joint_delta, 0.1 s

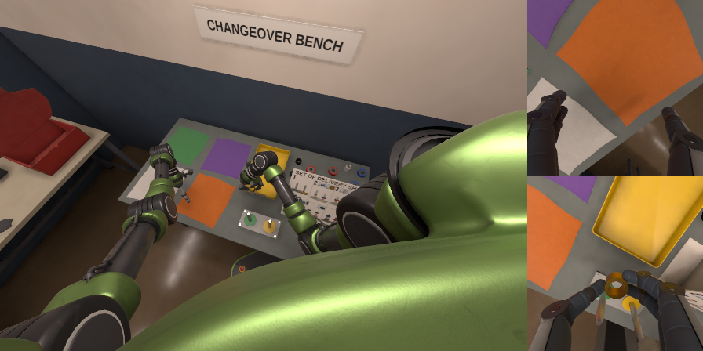R joints -8 -4 107 38 -91 109, 444 -102 180, 1 -1 -100, -11 -99 1, 22, tips 0 -20 145, 12 18 146, -12 21 146. L joints 0 39 37 0 -116 0, 599 221 124, 0 0 -100, -100 0 0, 126, tips 0 75 145, 12 -74 147, -12 -74 147. Torso joints 845. Base. Head -22 62. Camera 94 -24 981, 43 -18 -88, -37 -93 0

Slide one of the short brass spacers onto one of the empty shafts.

R483490512502500516485t500510497i500493498m500489496 L500501497500501500500 B500500500
